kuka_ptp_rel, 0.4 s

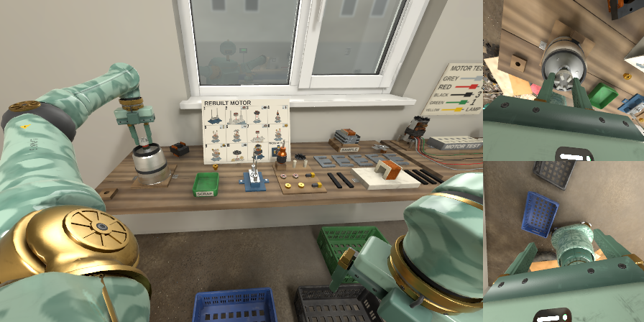R joints 127 11 -100 111 -101 93 -111, 410 13 123, 1 0 -100, 0 -100 0, 110. L joints 52 102 -32 55 140 -125 70, 297 758 175, -2 -1 -100, 92 -38 -1, 33. Torso joints 182. Base. Head 50 32. Camera 196 68 455, 55 65 -53, 77 -64 0

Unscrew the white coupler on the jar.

R: PTP_REL {A1 0.05, A2 -0.06, A3 0.04, A4 0.00, A5 0.02, A6 0.04, A7 0.05}
L: PTP_REL {A1 -10.69, A2 4.04, A3 0.42, A4 -0.50, A5 5.25, A6 7.45, A7 42.48}
L: GRIP(0.1)
